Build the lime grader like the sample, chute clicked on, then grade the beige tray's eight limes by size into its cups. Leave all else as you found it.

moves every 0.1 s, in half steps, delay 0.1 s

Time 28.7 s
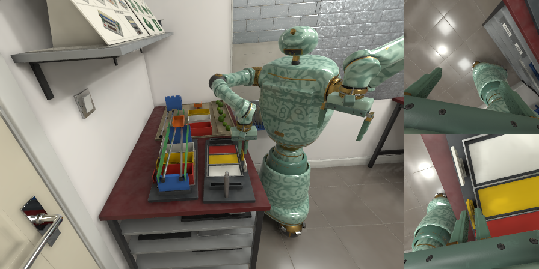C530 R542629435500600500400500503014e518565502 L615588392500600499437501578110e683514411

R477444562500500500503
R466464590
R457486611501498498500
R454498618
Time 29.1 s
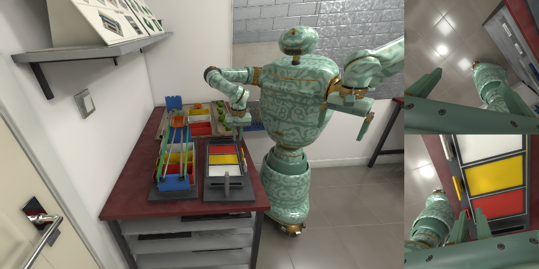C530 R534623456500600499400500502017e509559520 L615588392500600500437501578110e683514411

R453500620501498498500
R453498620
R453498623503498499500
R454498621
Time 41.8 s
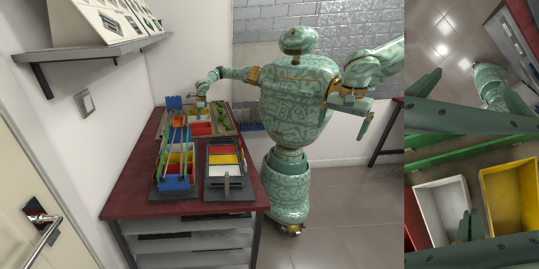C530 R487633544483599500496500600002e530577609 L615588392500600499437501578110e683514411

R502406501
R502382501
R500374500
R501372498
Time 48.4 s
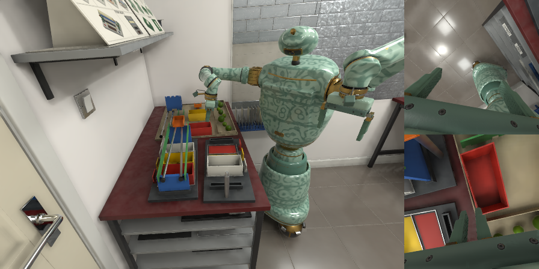C530 R501620503483599499499501600015e508569580 L615588392500600500437501578110e683514411

R473498629
R473498629502498501500
R472500628500498500500
R472500628
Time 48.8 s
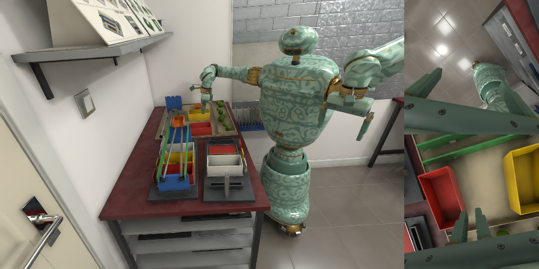C530 R494619531483599499498500600015e525572604 L615588392500600500437501578110e683514411

R472498628502498501500
R473500629e584520561
R475510619
R478522601503498499500
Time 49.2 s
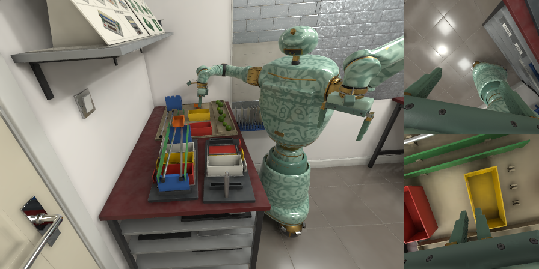C530 R489619558483598499497501600015e543576618 L615588392500600500437501578110e683514411

R486536568
R494542530
R499528509
hold
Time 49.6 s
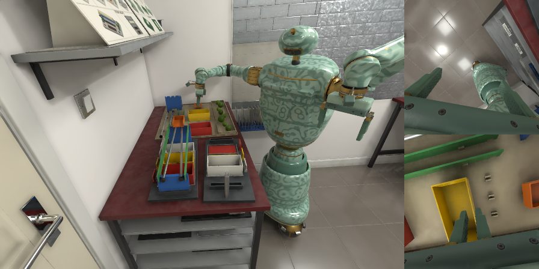C530 R486627570483599500495500600015e548576620 L615588392500600499437501578110e683514411

hold
hold
R500520500
R500542500
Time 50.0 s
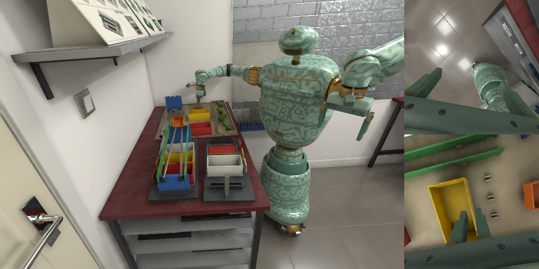C530 R486629570483599500496499600015e548576620 L615588392500600499437501578110e683513411

R500546500
R500538500e500512500
R500520500e503510502
R500506500
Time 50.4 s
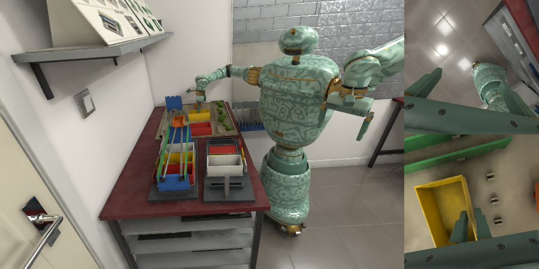C530 R486637570483599500496499600015e548578620 L615588392500600499437501578110e683514411

R502500501
R502500501500500500485
hold
hold
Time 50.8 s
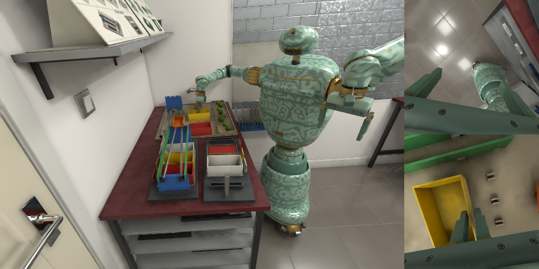C530 R486637570483599500496499600002e548578620 L615588392500600499437501578110e683513411

hold
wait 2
R500472500
R501442496
R507420476
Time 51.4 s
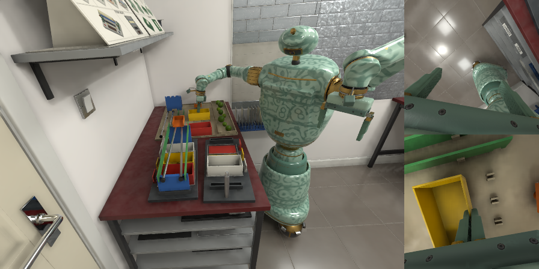C530 R486633570483599500496499600002e548577620 L615588392500600499437501578110e683513411

R514412451497502501500
R522432418
R528462394
R530480380497502501500
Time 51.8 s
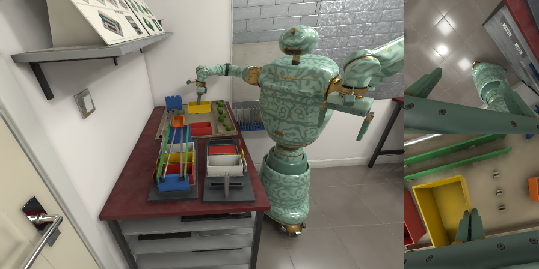C530 R490617553482598499497500600002e538573615 L615588392500600499437501578110e683513411

R531488379
R531490379497502501500
R532490377497502501500
R532490377497502501500e422478404
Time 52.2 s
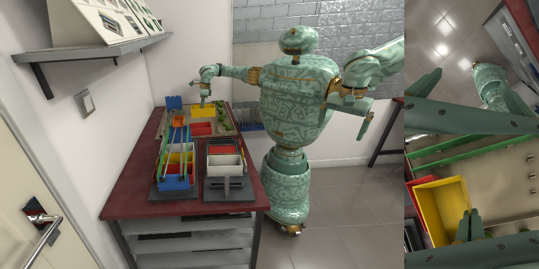C530 R497615527482598498498502600002e520570598 L615588392500600499437501578110e683513411

R532490377497502501500e430476393
R531488379496502502500e441478388
R533490380
R531490379497502501500
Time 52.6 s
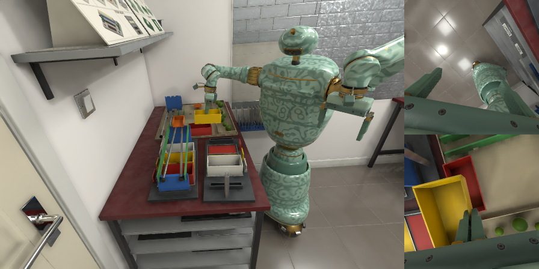C530 R504613500481598497500503600002e506565573 L615588392500600499437501578110e683513411

R531490379497502501500
R532488377496502502500
R532488377494502501500
R531490379
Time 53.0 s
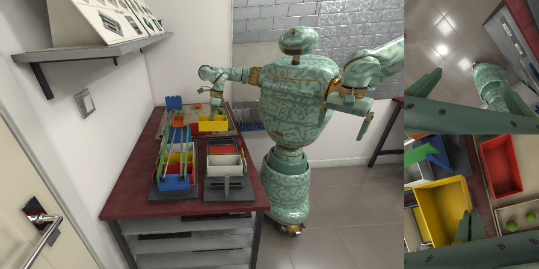C530 R510611477480598497501504600002e503563545 L615588392500600499437501578110e683513411

R531494379496502502500
R527512388
R524534403
R515562435496500502500
